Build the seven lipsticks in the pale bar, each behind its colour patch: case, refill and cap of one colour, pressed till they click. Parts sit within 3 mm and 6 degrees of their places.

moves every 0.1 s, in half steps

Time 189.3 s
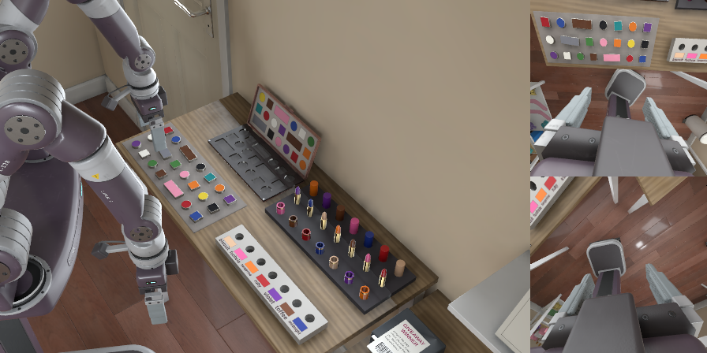C545 R452758427501600500513500401094e422639422 L434755540501600499546499411094e403637524

R498494495499500502500 L490498509
L497498503502498501500
hold
L498500499500500500500
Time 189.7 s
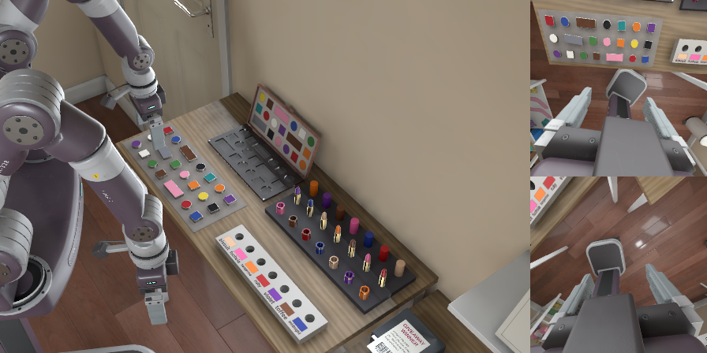C545 R452758426500600500513500401094e422638422 L433755541500600500547500412094e402637524

hold
hold
R498498499
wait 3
B503501502
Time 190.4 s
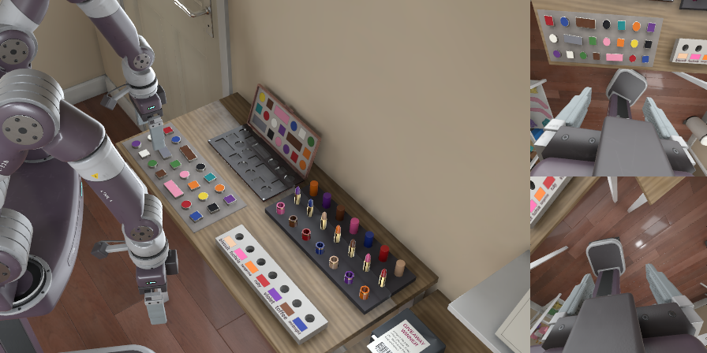C545 R452758426500600500513500401094e422638422 L433755541500600500546500411094e403637524

B512502506
B525505512
B538508518
B548510523
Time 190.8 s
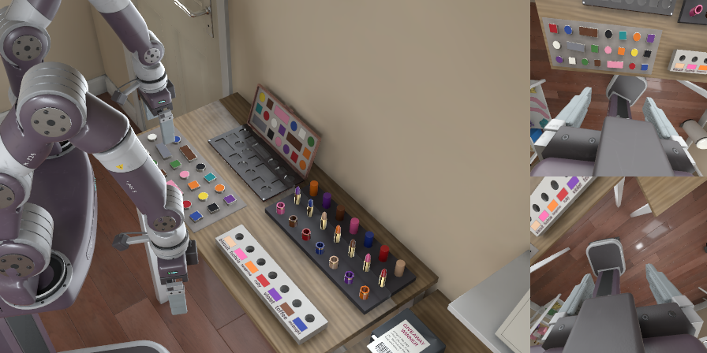C545 R464758433500600500517500401094e432638427 L441755547500600500550500413094e410637529

B556512526
B560513529
B562514530
B562513530
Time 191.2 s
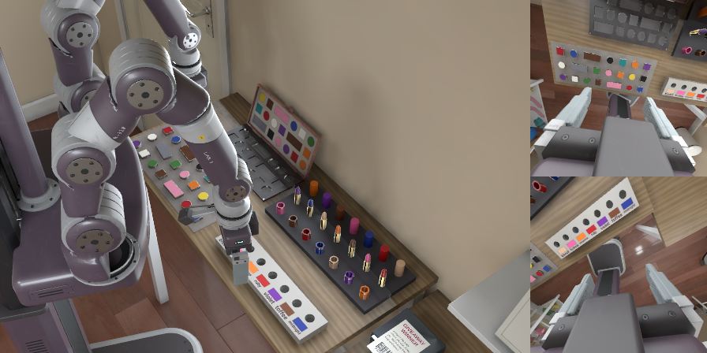C545 R491758451500600500525500403094e458638441 L459755562500600500557500418094e427637541

R496498499 B559513529
L498498499 B554512526
B545510522
B535507517
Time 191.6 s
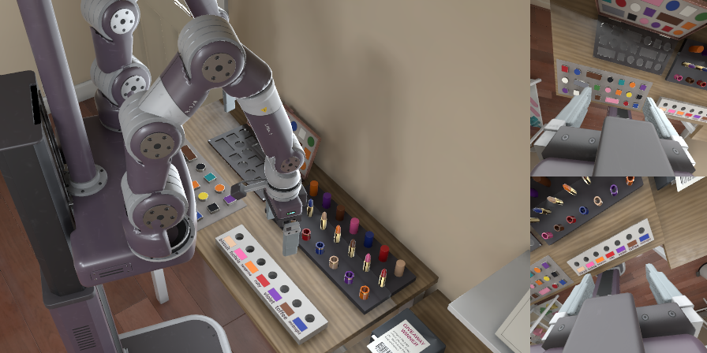C545 R513758468500600500532500405094e481638456 L472755577499600500563500422094e443637553

B523504511
B510502505
hold
hold
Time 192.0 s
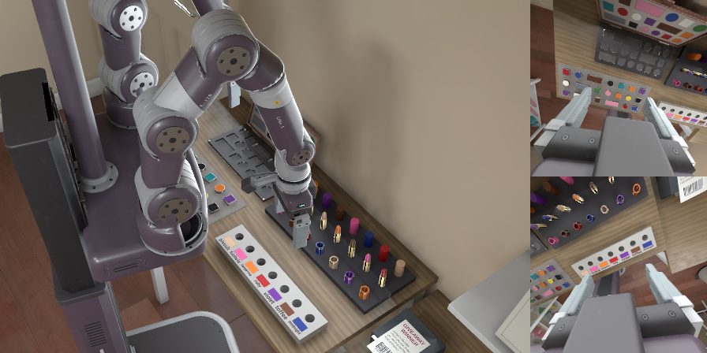C545 R516758471500600500533500406094e487638460 L473755579500600500564500423094e447637556

hold
hold
hold
hold
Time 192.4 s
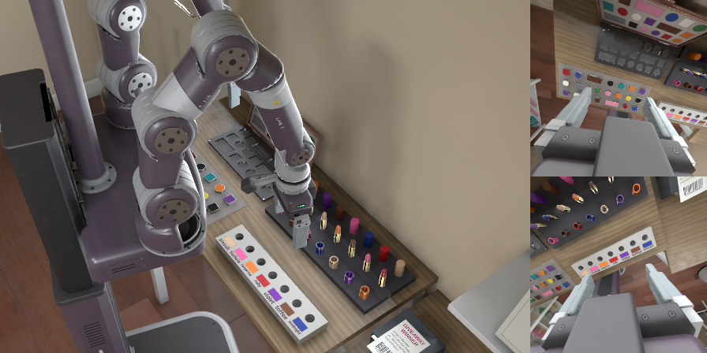C545 R516758471500600500533500406094e487638460 L474755579500600500564500423094e447637556

hold
hold
R508514514500498500460
R523532530500496500460
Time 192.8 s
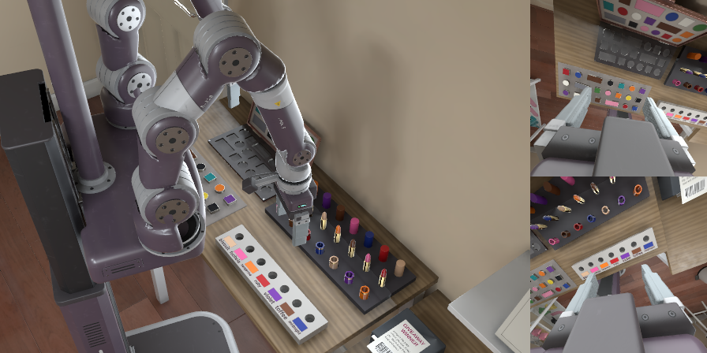C545 R517760473500600500534500406064e489639461 L474755579500600500564500423094e447637556

R533550543500492500460
R538562547500486500480
R537572549501480498500
R538578551503476499500
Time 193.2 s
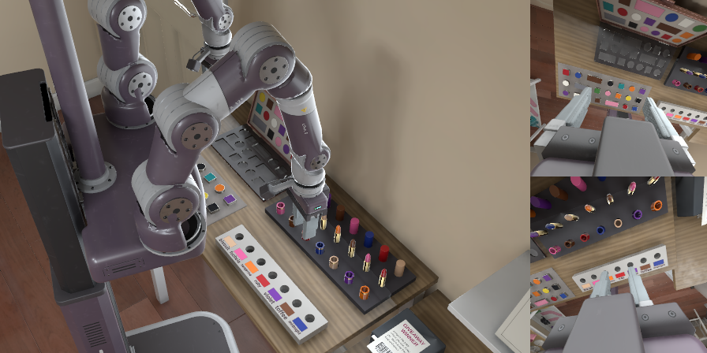C545 R525774483499600499545500410034e502650471 L474755579500600500564500423094e447637556

R538578551503476499500
R538576551501478498500
R533566547501482498500
R527554541501488498500
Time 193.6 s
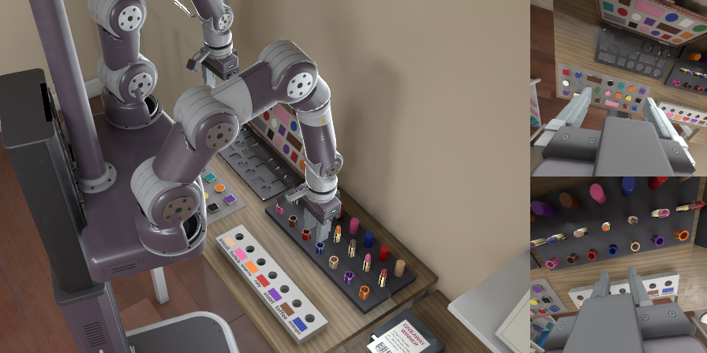C545 R533789493499600499557500418034e512665481 L474755579500600500564500423094e447637556

R521540530503494499500
R515528521
R509512510
hold
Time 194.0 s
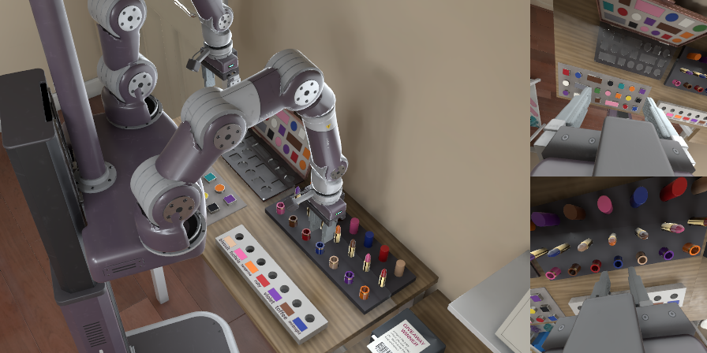C545 R536794497499600500558500419034e515672484 L474755579500600500564500423094e447637556

hold
hold
R498522499
R497544501
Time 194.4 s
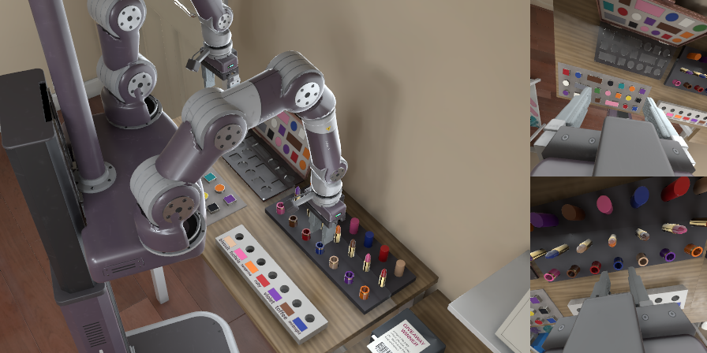C545 R536797497499600500558500419034e516673484 L474755579500600500564500423094e447637556

R498554499
R500550500
R499542497
R496532499
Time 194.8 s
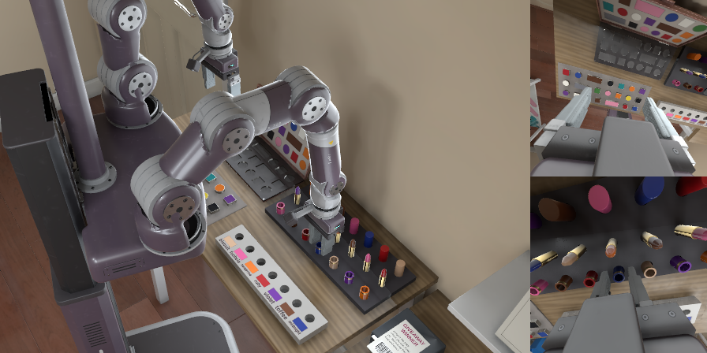C545 R536807497499600500558500419034e519683486 L474755579500600500564500423094e447637556

R496516499
R498504499
hold
hold
R501498498501500498481
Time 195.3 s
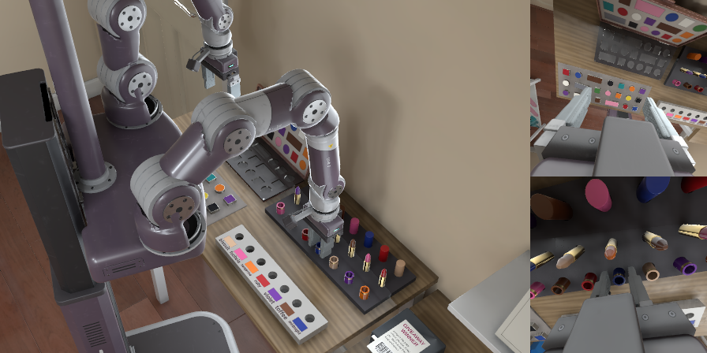C545 R536809497500600500558500419034e519685487 L474755579500600500564500423094e447637556

hold
hold
hold
R498496499
R498482499500500500492
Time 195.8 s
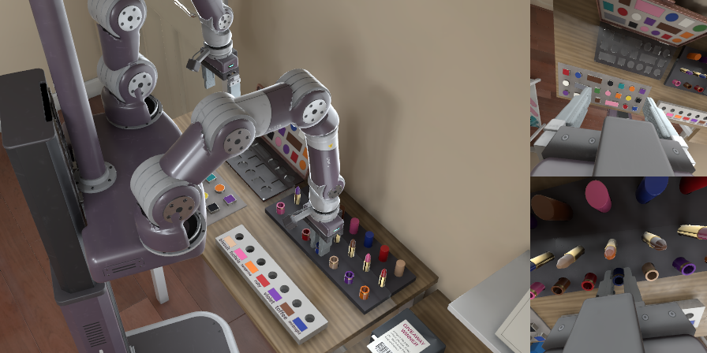C545 R536808497500600500558500419020e519685487 L474755579500600500564500423094e447637556

R498468495
R495460479
R491464456
R488476427
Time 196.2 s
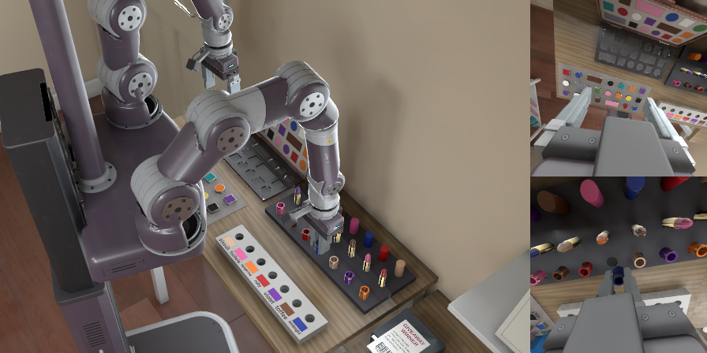C545 R535801491501600501558500419020e518678483 L474755579500600500564500423094e447637556

R484488404
R481496394
R480500391
R481502394499502502500
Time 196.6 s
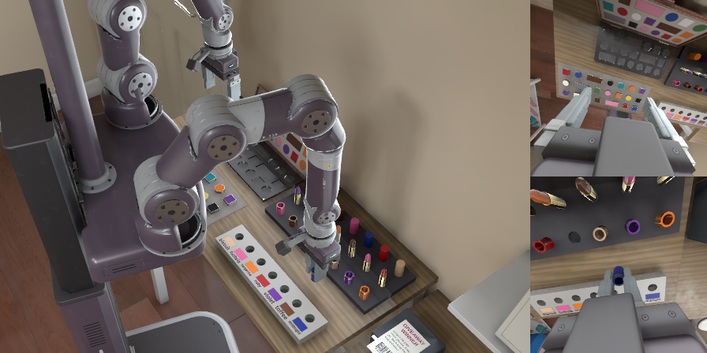C545 R532800469500600500558500419020e521674469 L474755579500600500564500423094e447637556

R482502397e526498418 Le498500499
R484502408e519500424
R489504423e507504432
R492506443e502508451
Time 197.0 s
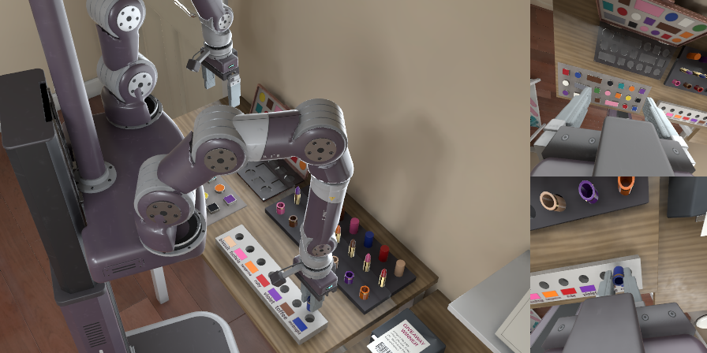C545 R529801451500600501557501418020e525675452 L474755579500600500564500423094e447637556

R493508463e502510468
R496506481e502508484
Re501502496
hold
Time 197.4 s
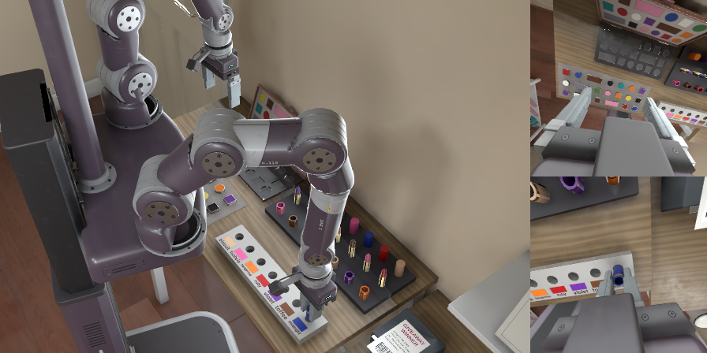C545 R528802447500600500557500418020e525676447 L474755579500600500564500423094e447637556

R497498501
hold
hold
R498502499
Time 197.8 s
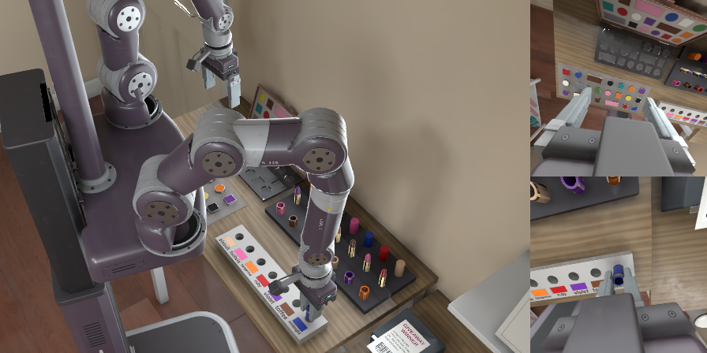C545 R528802448500600500557500418020e525676448 L474755579500600500564500423094e447637556

R498508499
R498514499
R498516499
R498518499
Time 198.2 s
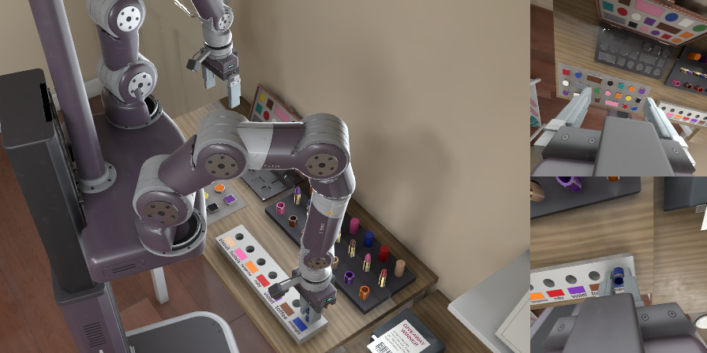C545 R528806447499600500557500418020e526679447 L474755579500600500564500423094e447637556

R496518499
R498512499
hold
hold
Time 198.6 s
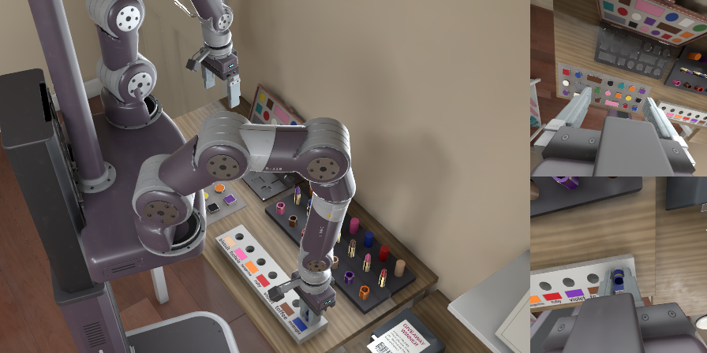C545 R528808447500600500557500418020e527681447 L474755579500600500564500423094e447637556

hold
R498500499500500500514
R497496501
R498478506
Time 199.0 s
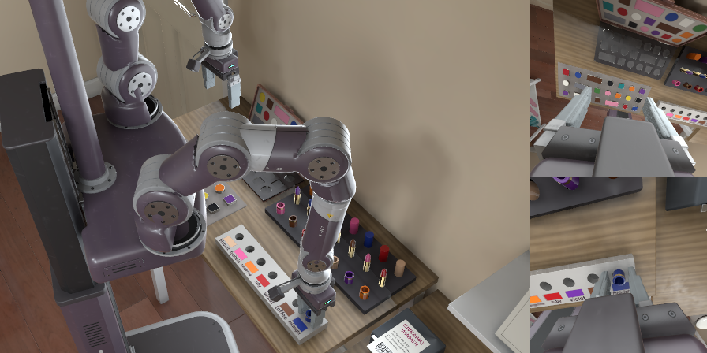C545 R528807448500600500557500418034e527681448 L474755579500600500564500423094e447637556

R497458514
R493448536
R489450560
R490460582
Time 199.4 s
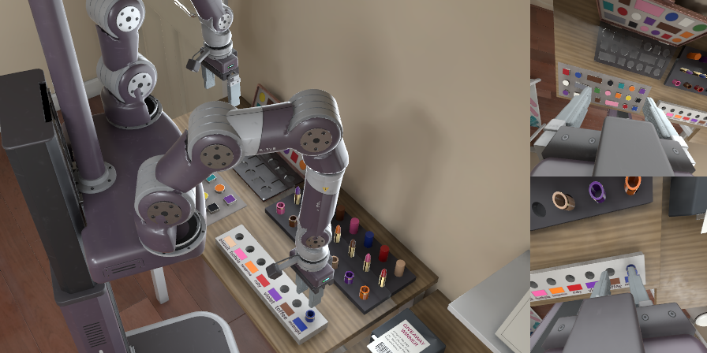C545 R527797457500600500557500418034e523672455 L474755579500600500564500423094e447637556

R490472593
R490482597e484484586 Le498500499
R488488596e476490583
R489490599500498500500e458496574 Le501500503
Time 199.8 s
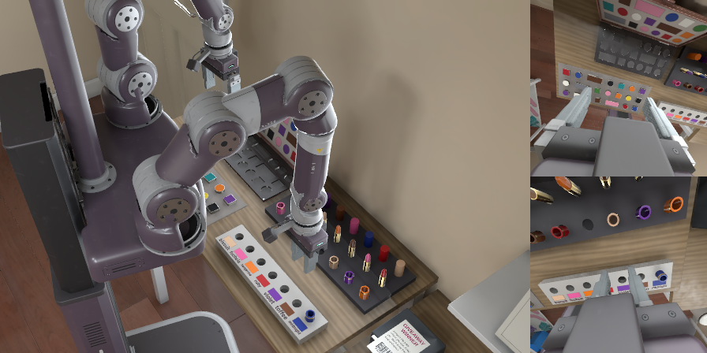C545 R524794477500600500557500418034e519668473 L474755579500600500564500423094e446637556

R489490599e452498567
R491490600
R489494599
R489498601
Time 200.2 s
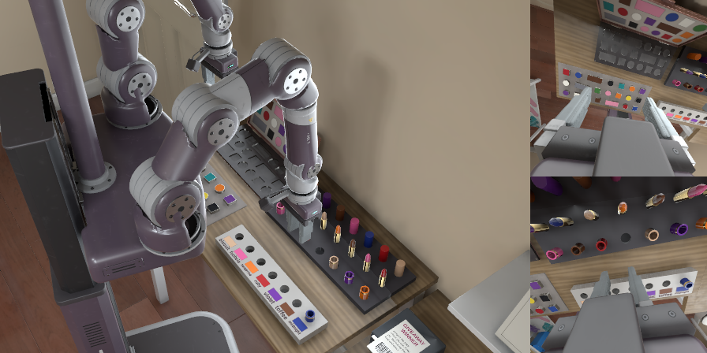C545 R523793498500600499558499419034e510668487 L474755579500600500564500423094e447637556

R489500599
R489500588
R490502571
R492506553
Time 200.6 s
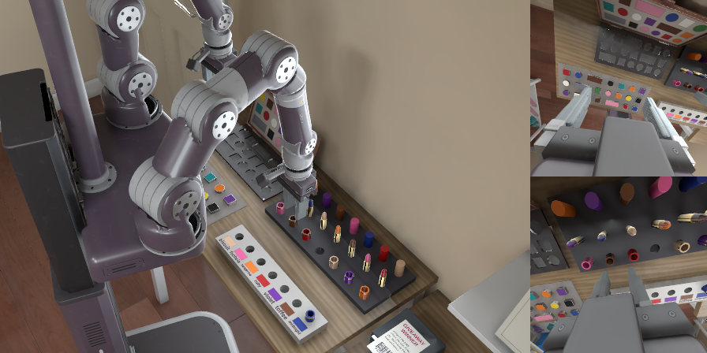C545 R521793516500600499558499419034e504671497 L474755579500600500564500423094e447637556

R495508535
R498504516
hold
hold
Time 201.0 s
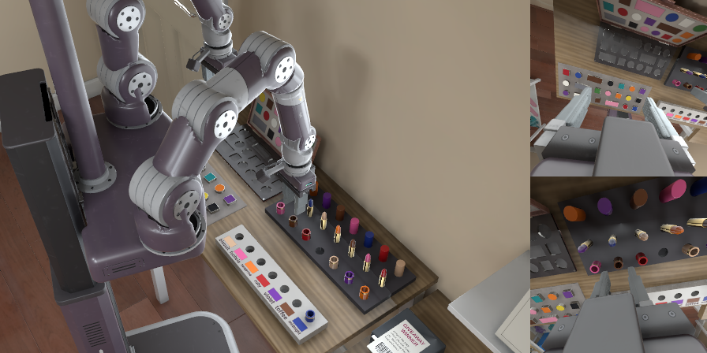C545 R521794519500600500558500419034e503672500 L474755579500600500564500423094e447637556

hold
hold
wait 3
R497520497
R497542497
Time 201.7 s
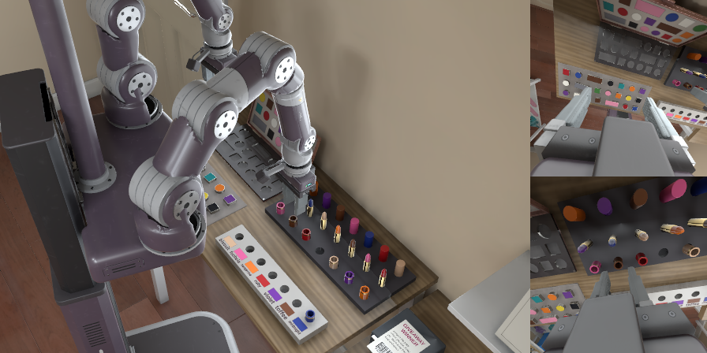C545 R520795519500600500558500419034e504674500 L474755579500600500564500423094e447637556

R497552497
R498550499
R498542499
R499532497
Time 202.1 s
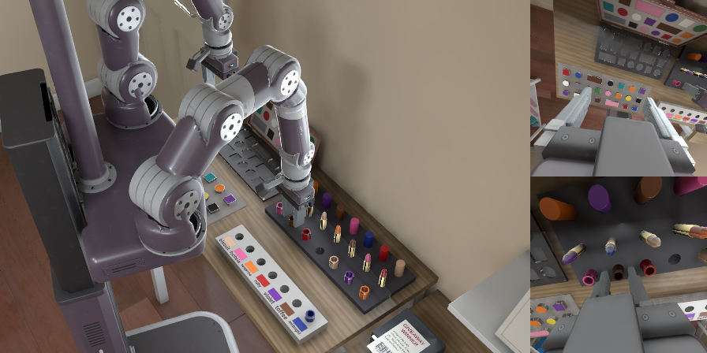C545 R520806519499600500558500419034e506683503 L474755579500600500564500423094e447637556

R499516497
hold
hold
R499498497501498498481
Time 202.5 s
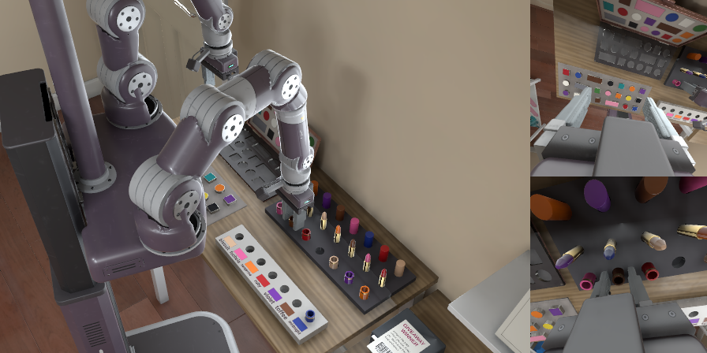C545 R520808519500600500558500419034e506685504 L474755579500600500564500423094e447637556

hold
R498498499500500500500
hold
R501496498500500500492
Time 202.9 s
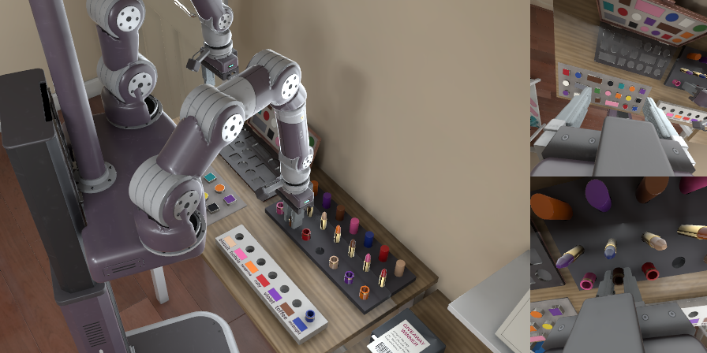C545 R520808519500600500558500419020e506685504 L474755579500600500564500423094e447637556

R499482497
R498468495
R498462478
R500464455
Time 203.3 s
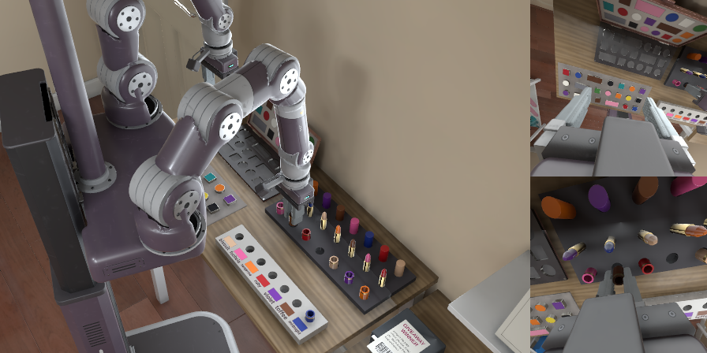C545 R520803518500600500559500419020e506680502 L474755579500600500564500423094e447637556

R501476425
R502488402
R502496391
R500498390500502500500
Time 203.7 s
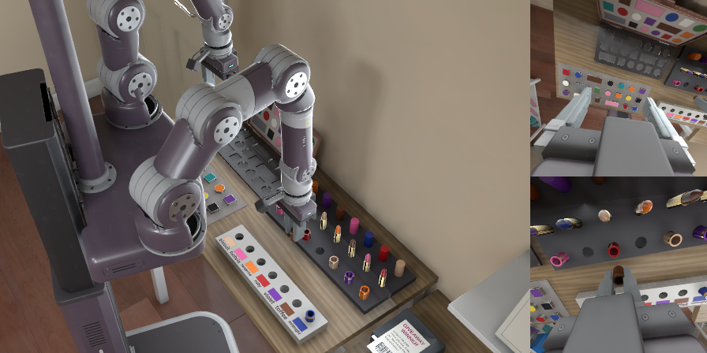C545 R521800499500600500559500419020e511675491 L474755579500600500564500423094e447637556

R500498390
R501500393e537498422 Le498500499
R503500392e538500418
R505500394498502499500e533502414
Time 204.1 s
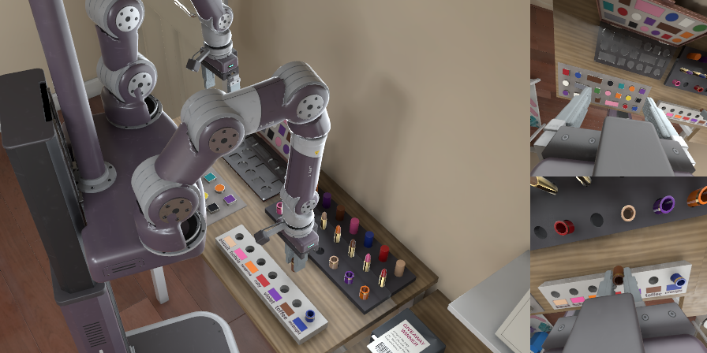C545 R521800476500600501558501419020e518674475 L474755579500600500564500423094e447637556

R500502406e526504418
R500506423e518506432
R498508444e513510449
R498508461e509510465
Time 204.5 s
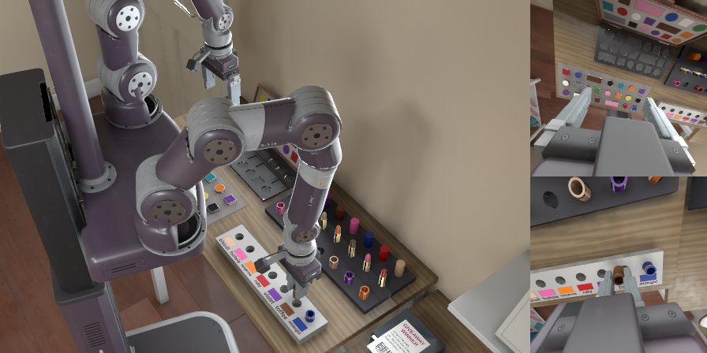C545 R521801460500600500557500418020e523675460 L474755579500600500564500423094e447637556

R499506480e505508482
R498502493e502502494
R498498499e502500501
hold
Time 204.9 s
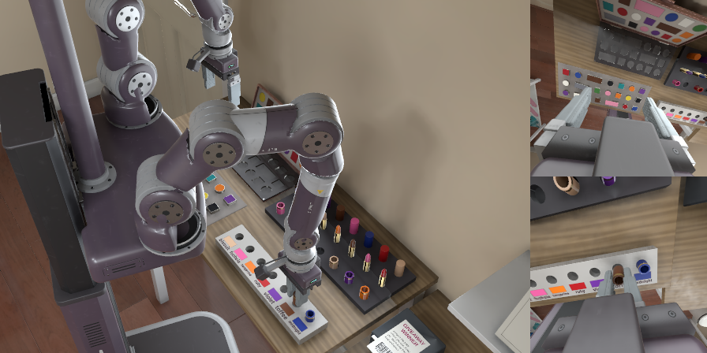C545 R521802457500600500557500418020e523676457 L474755579500600500564500423094e447637556

hold
R498502499
R497506501
R497512501
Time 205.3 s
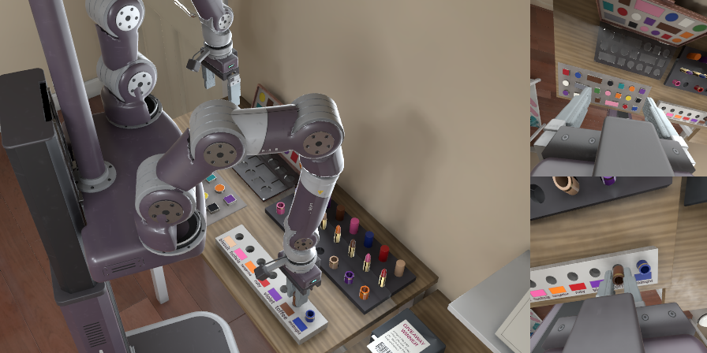C545 R521803457500600500557500418020e524676457 L474755579500600500564500423094e447637556

R497518501
R498520499
R498518499
R498512499
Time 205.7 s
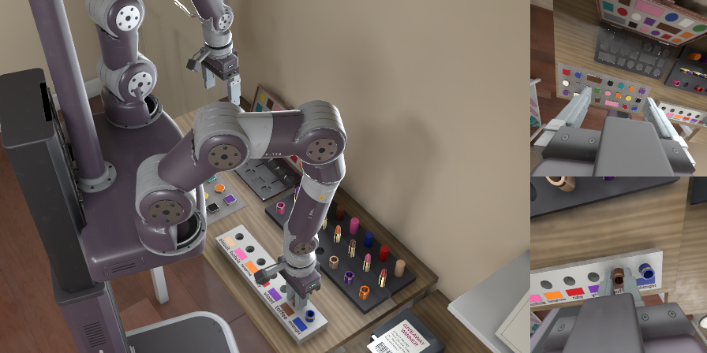C545 R521807457500600500557500418020e525681458 L474755579500600500564500423094e447637556

hold
hold
hold
R500500500502500501514
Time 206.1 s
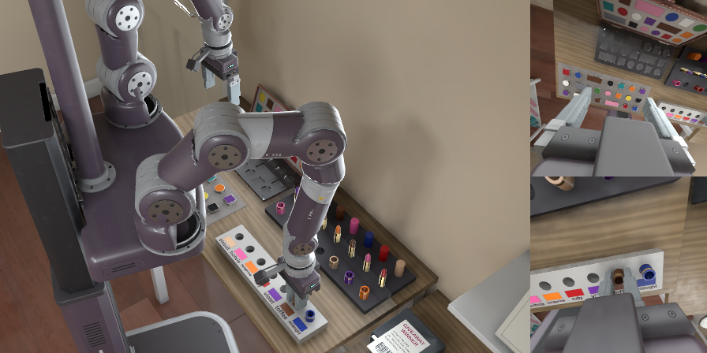C545 R521807457500600499557499418020e525681458 L474755579500600500564500423094e447637556

R502498501
R518486509
R535474520
R554466532
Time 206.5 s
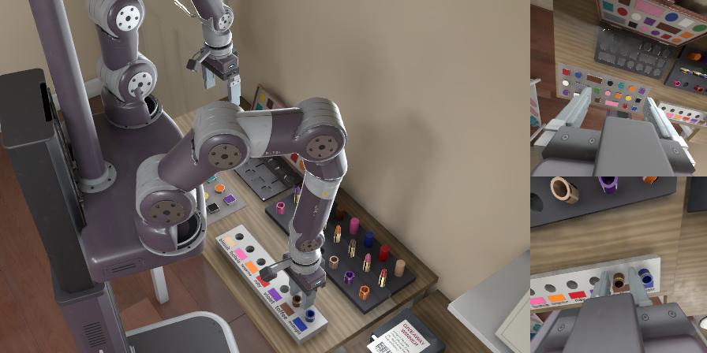C545 R525805459500600500557500418034e525678459 L474755579500600500564500423094e447637556

R568462541500498500500
R579458546e487470527
R581458546500498500500e487480523 Le500502500
R573464543
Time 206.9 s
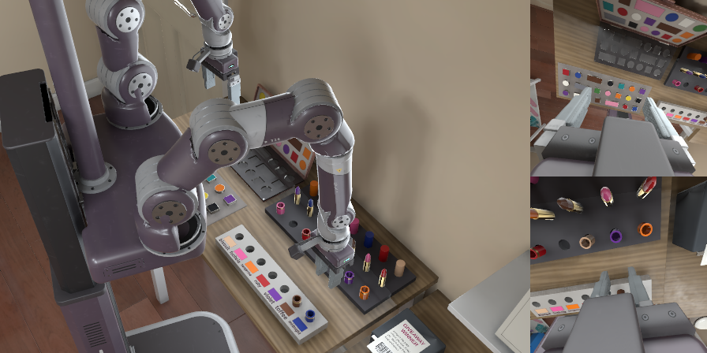C545 R541797469500600500558500419034e522673464 L474755579500600500564500423094e446637556

R561472537
R546488526
R531498519
R515502510
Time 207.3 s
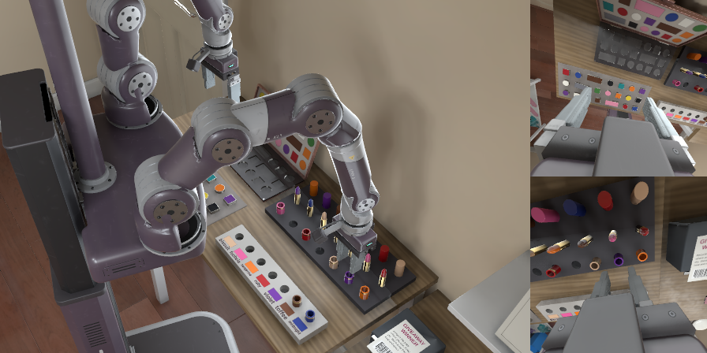C545 R551794475500600500558500419034e523673467 L474755579500600500564500423094e447637556

hold
hold
hold
hold
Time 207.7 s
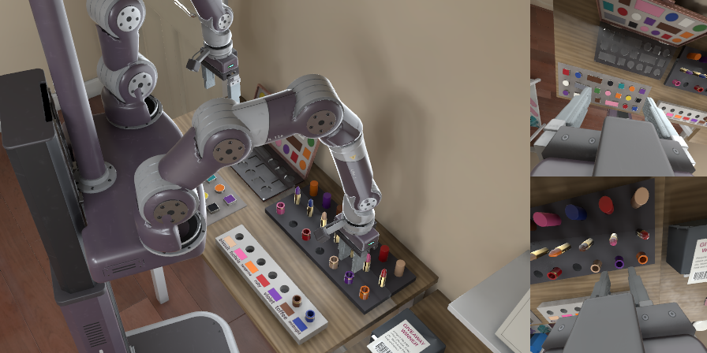C545 R552794475500600500558500419034e523674468 L474755579500600500564500423094e447637556

R499520497
R500542496
R500554496
R499552497
